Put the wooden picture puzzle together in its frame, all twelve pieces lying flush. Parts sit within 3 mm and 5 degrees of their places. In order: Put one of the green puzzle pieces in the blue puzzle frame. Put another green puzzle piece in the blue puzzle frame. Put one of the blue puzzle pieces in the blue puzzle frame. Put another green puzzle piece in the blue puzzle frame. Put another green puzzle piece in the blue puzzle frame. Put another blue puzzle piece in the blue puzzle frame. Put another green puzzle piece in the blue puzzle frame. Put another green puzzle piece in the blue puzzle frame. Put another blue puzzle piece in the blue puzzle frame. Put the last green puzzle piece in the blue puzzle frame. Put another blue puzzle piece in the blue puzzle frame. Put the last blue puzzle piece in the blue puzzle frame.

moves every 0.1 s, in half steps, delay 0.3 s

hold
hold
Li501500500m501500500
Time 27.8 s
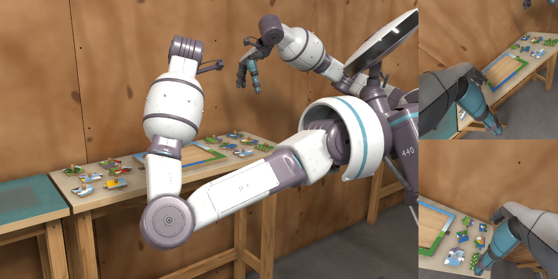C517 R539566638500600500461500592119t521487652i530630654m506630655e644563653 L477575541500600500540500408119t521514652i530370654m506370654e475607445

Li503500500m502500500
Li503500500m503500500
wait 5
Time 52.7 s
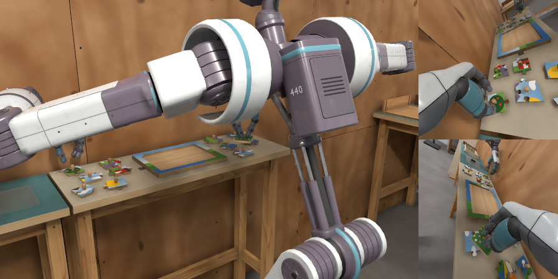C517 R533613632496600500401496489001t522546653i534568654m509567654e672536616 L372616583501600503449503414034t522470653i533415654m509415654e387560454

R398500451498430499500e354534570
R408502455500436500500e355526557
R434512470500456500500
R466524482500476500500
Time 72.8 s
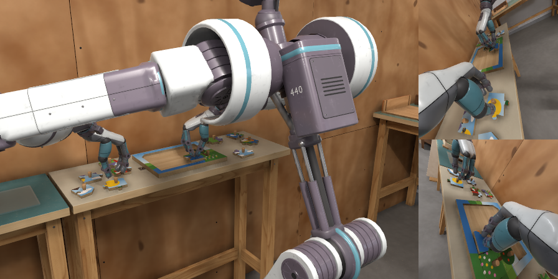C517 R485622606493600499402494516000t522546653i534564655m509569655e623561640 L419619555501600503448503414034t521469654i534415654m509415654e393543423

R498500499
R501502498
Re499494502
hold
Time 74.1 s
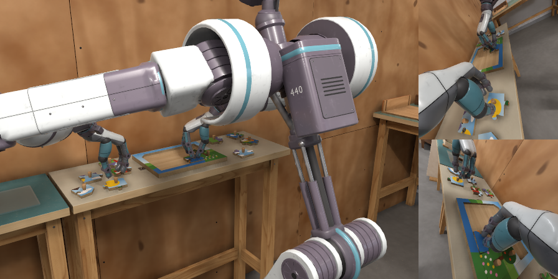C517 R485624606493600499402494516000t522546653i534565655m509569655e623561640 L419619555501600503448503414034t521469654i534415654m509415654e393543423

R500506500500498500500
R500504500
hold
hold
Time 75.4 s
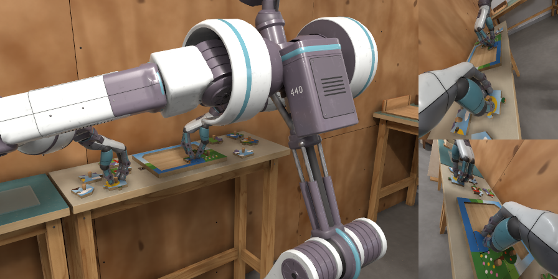C517 R485624606493600499401494515002t522545654i535566656m509570655e623561640 L419626555502600503448504414020t522462653i534421654m509423655e393546424

R502462501500502500500t500490500i499512500m500510500 Lt500495500i500505500m500505500
R509458511498508499500i499508500 Lt500495500i500505500m500505500
R520460528501520498500t500498500 Li500505500m500505500
R543474558501542498500e543482490 Lt500498499i500501500m500501499
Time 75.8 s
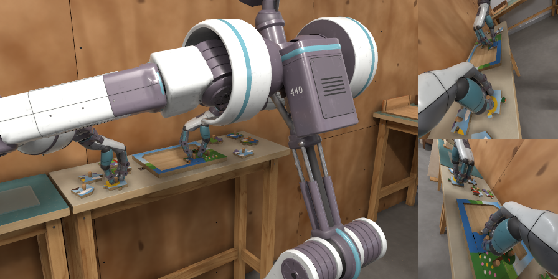C517 R485623606493600499401494515018t522538654i534575655m509577654e623560640 L419626555502600503448504414010t522458653i534426654m509428655e393546423

R564490584499564497500e558490481 L501498498t500495498i499501499m500502498
R576496602499576497500e559494480 L501474498t500494498i499501499
R579498604501580498500e548496482 L502448504t500494498i499503499m500503499
R578498606501580498500e537496484 L513436521
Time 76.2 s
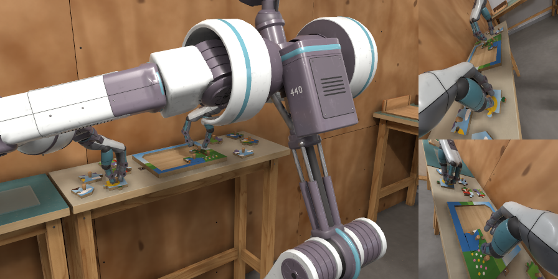C517 R490614612494600500405494532034t522531654i533585655m509585655e628557639 L419626555502600503448504414002t522454654i534431655m509433655e393546423

R575498606502580497500e524496490 L529440543500498500500
R576498609501580496500e511496495 L550464572e480536569
R577500607501580496500e503498499 L566488595500496500500
R579500609501580496500e497500501 L573500607500494500500
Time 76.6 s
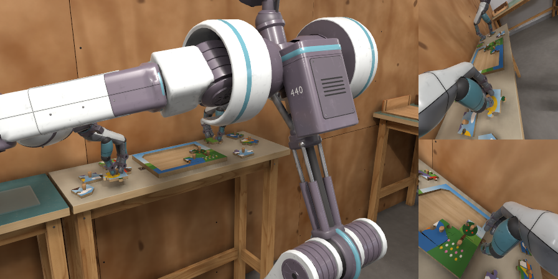C517 R507613634495600502437496578034t522531654i533585655m509585655e640555635 L420616556502600503448504414002t522453653i534430655m509433654e393544423

R577500605501578496500e491500503 L573500607
R563498586501566496500e487500505 L574498605500496500500
R547498563501548496500 L575500604502494501500
R524498536501526496500 L574500605502494501500
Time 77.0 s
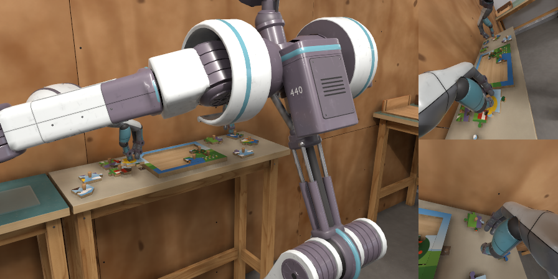C517 R524613656498600503491497600034t522531654i533585655m509585655e643554634 L432612574502600503451504413002t522453653i534430655m509433654e388555442

R508502513 L575502604502496501500
R502502501501502498500 L574500605502496501500
L574500605502494501500e529534628
L574500605502494501500e535526627
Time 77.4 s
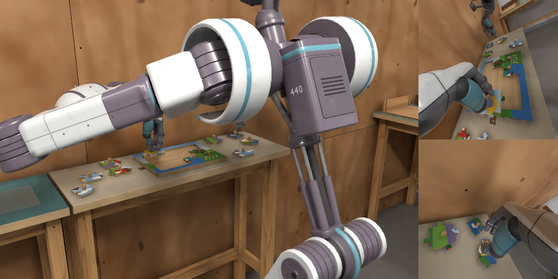C517 R534612670500600503527497596034t522531654i533585655m509585655e641554634 L448612597502600503454503411002t522453653i534430655m509433654e389567469

L574500605502496501500e542524624
L573500602502496501500e547520616
L569504595502496501500e548516605
L548514568502496501500
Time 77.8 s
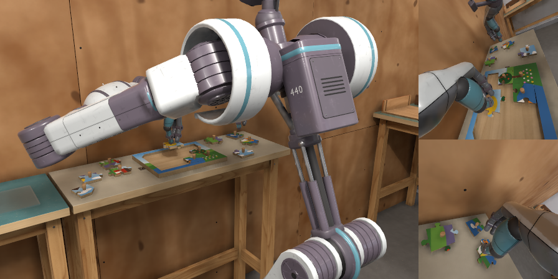C517 R535612670501600503528497596034t522531654i533585655m509585655e641554635 L464612619502600502458503409002t522453653i534430655m509433654e395575497

L526524537
L508518513
R497498498 L499508502503500499500
hold
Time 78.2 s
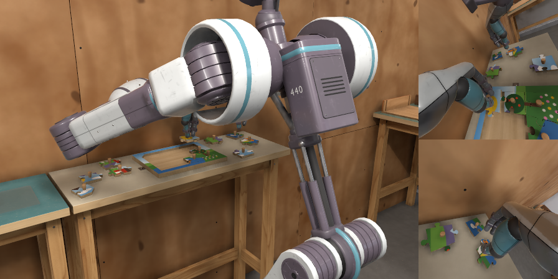C517 R535612671501600503528497596034t522531654i533585655m509585655e641555635 L477612638501600502460503408001t522453653i534430655m509433654e404578520

hold
hold
hold
hold
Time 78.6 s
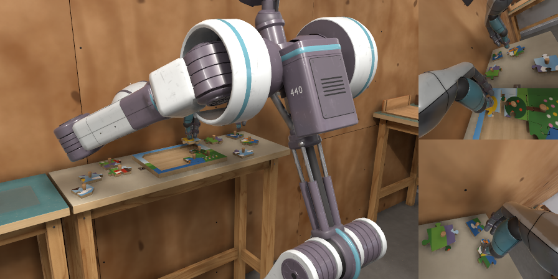C517 R534612670501600503528497596034t522531654i533585655m509585655e641555635 L479615640501600503461503408001t522453653i534430655m509433654e406580521

L498512499501504496500
L496524499503508492500
L496528499
R500500500 L497522501
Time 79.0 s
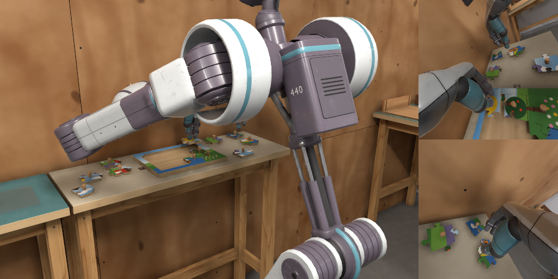C517 R534612670501600503528497596034t522531654i533585655m509585655e641555635 L479615641501600503461504408001t522453653i534430655m509433654e406580521

L500514500
L502508501
L502504501
L501504498
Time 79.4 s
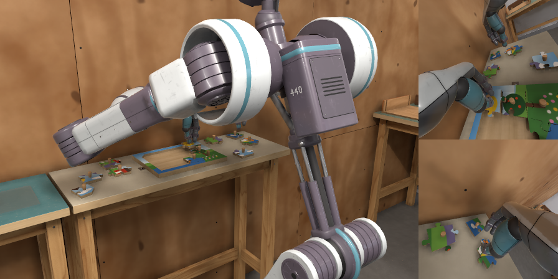C517 R534612670501600503528497596034t522531654i533585655m509585655e641555635 L478619640505600504457506410001t522453653i534430655m509433654e406583518

L500502500
hold
L500500500
L498502499
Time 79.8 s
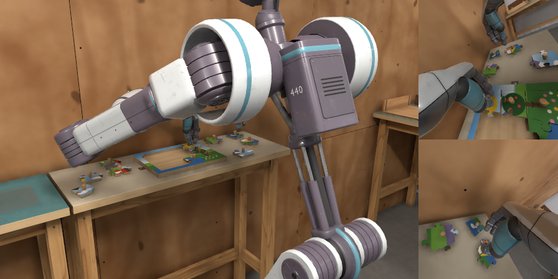C517 R534612670501600503528497596034t522531654i533585655m509585655e641555635 L478621641505600504457506410001t522453653i534430655m509433654e406583518

hold
L501502498
hold
L502502501
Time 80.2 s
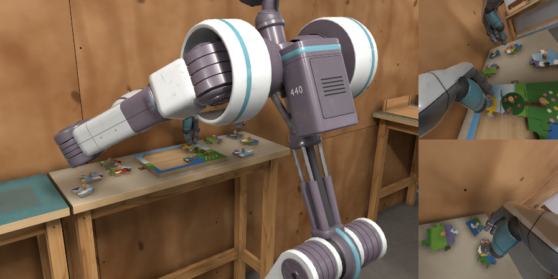C517 R534612670501600503528497596034t522531654i533585655m509585655e641555635 L478622640505600504458506410001t522453653i534430655m509433654e406584518

L501504503
L500506500
hold
L500502500
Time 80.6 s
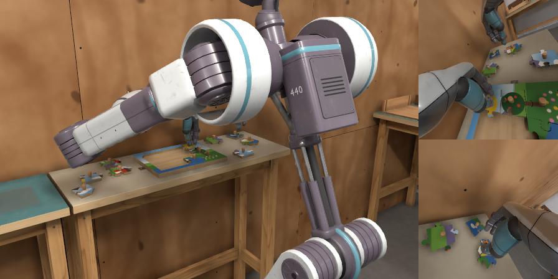C517 R534612670501600503528497596034t522531654i533585655m509585655e641555635 L478622641505600504458506410001t522453653i534430655m509433654e406584518

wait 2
L500502500
L500506500
L500508500
L500506500
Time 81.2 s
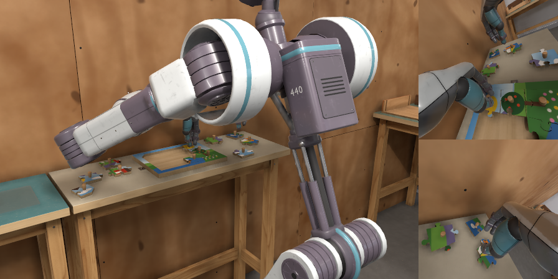C517 R534612670501600503528497596034t522531654i533585655m509585655e641555635 L478623641505600504458506410001t522453653i534430655m509433654e407584518

L500504500498502499500
hold
L500504500500500500500
hold
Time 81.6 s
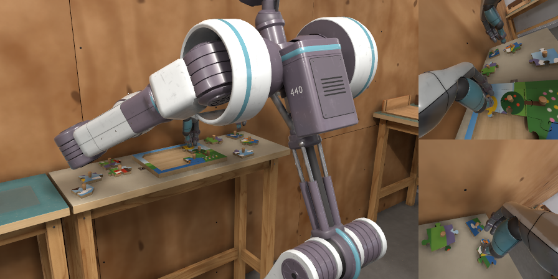C517 R534612670501600503528497596034t522531654i533585655m509585655e641555635 L478624641505600504458506410001t522453653i534430655m509433654e407585517

hold
Lt499497499m500501499
Lt500499500i500501500m500501500
Lt500501500i500499500m500499500
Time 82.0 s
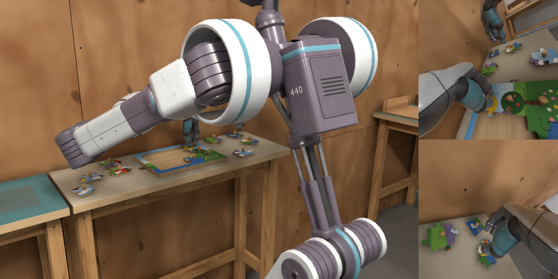C517 R534612670501600503528497596034t522531654i533585655m509585655e641555635 L478624641505600504457506410001t522453653i534430655m509433654e407584517

hold
Lt500501500i500499500m500499500
Lt500502500i500499500m500498500
Lt500504500i500497500m500496500
Lt500509500i500493499m500490500
Lt499514501i500490500m500485500
Lt499519500i500490500m500487500
Lt499518500i500493500
Lt499515500
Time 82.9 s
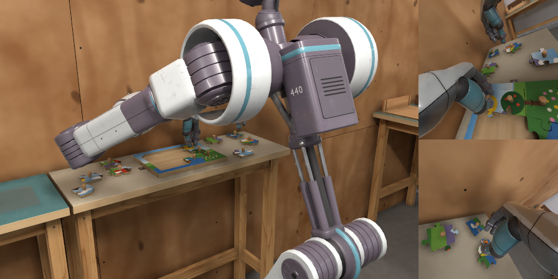C517 R534612670501600503528497596034t522531654i533585655m509585655e641555635 L479624641505600504457506410007t522455652i534427655m509429654e407585518

hold
Lt500506501
Lt500503501
Lt500501501
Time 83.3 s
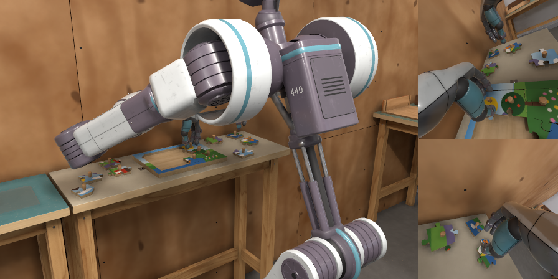C517 R534612670501600503528497596034t522531654i533585655m509585655e641555635 L479624641505600504457506410038t521474652i534415654m509415654e407584518

Lt500500501
L498500499t500499501
L498492499t500498501
L500476500t500498500
L498460499t500495500
L491452492500502500500
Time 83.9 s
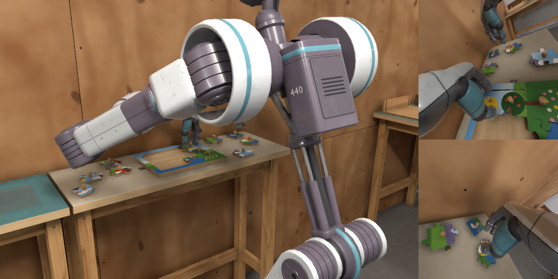C517 R534612670501600503528497596034t522531654i533585655m509585655e641555635 L479623640505600504457505410040t521475653i534415654m509415654e407584518

R497500501 L478452483500508500500t500496499e477468487
R476502500 L450470459500516500500e464468457
R448502501 L421490435500524500500t500499500e457472425
R415504501 L402502420500530500500
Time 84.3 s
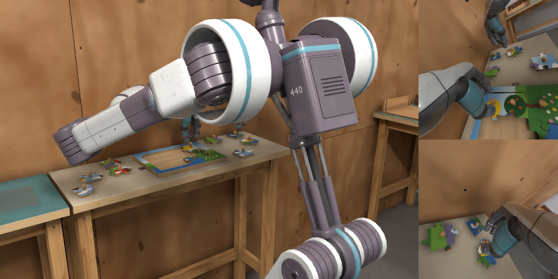C517 R534612670501600503528497596034t522531654i533585655m509585655e641555635 L478616640505600504457506410036t521471654i534415654m509415654e405581518

R391504504 L396502415498534499500
R391508504e392522528 L398502415497534501500
R408512503e407514519 L400502416497532501500
R446524502 L400500416497532501500
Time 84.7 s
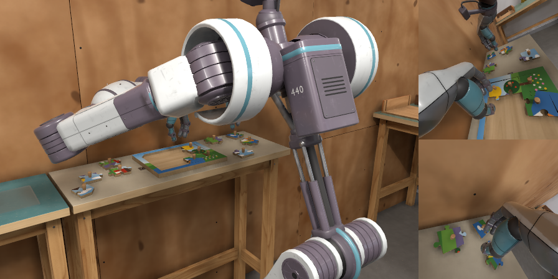C517 R527612671501600503528497596034t522531654i533585655m509585655e631558638 L466612630505600504445506417034t521469653i534415654m509415654e397575504

R478536500 L401500414499532502500
R497530501 L401502414499534502500
L401502414497534501500e486476438
L398502415497532501500e488472446
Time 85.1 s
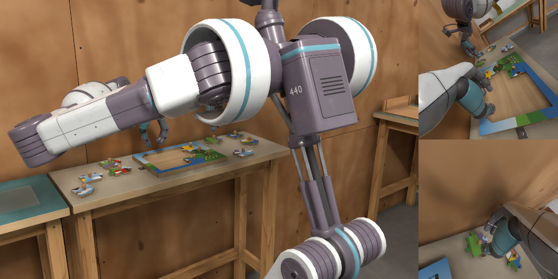C517 R505615672502600503528497596034t522531654i533585655m509585655e612562642 L442612610505600503425505434034t521469653i534415654m509415654e391570486

L398502415497532501500e490474450
L398502415497534501500e493476457
L400502416499532502500
R500500500 L406502422499530502500
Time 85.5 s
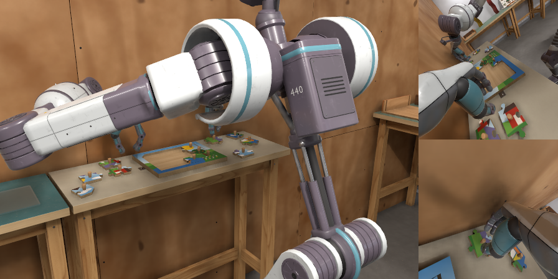C517 R505619672501600503528497596034t522531654i533585655m509585655e611564642 L421612591504600502411505454034t521469653i534415654m509415654e388566471

L417508430496528502500
L445526453496518502500
L475540480497508501500
L493532496
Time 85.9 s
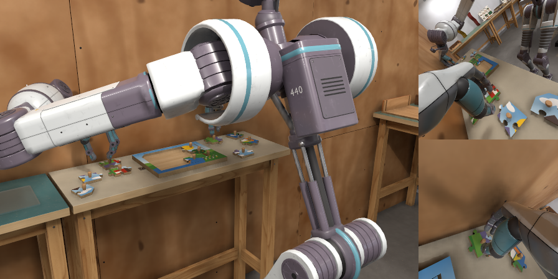C517 R505619672501600503528497596034t522531654i533585655m509585655e611564642 L400612574504600503403505476034t521469653i534415654m509415654e387562461

hold
hold
hold
R501516498t500504500i500498500m500498500
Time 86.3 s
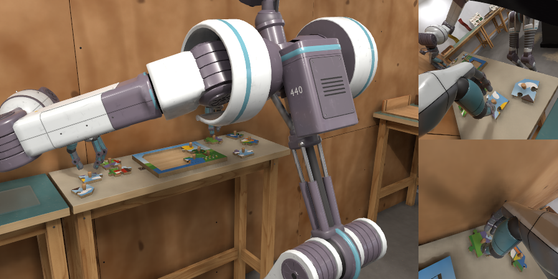C517 R505619672501600503528497596034t522531654i533585655m509585655e611564642 L393618568505600501401505485034t521469653i534415654m509415654e387563460

R500530500t500507500i500495500m500495500
R500538500i500495500m500495500e499510497
R500532500t499506500i500495500m500495500 L500500500
R500520500t499505500i500495500m500495500
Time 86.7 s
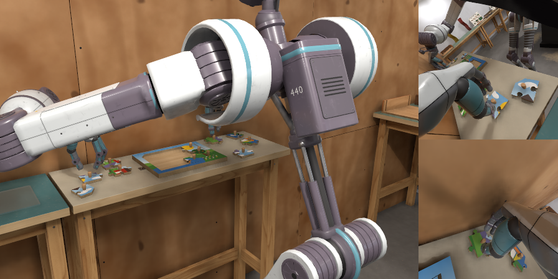C517 R505620672501600503528497596033t522531654i533585655m509585655e612565642 L393618567504600501401504484034t521469653i534415654m509415654e387563460

Rt500505500i500495500m500495500
Rt500506500i500494500m500494500
Rt500506500i500494500m500494500
Rt500507500i500494500m500494500
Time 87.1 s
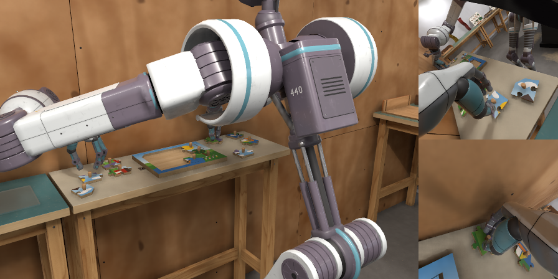C517 R505626672501600503528497596018t521539654i533578655m509578655e611566641 L393618567504600501401504484034t521469653i534415654m509415654e387563460

Rt500507500i500494500m500494500
Rt500505499i500494500m500499500
Rt500505498i500498499m499498499
Rt501508497i499498498m499497498
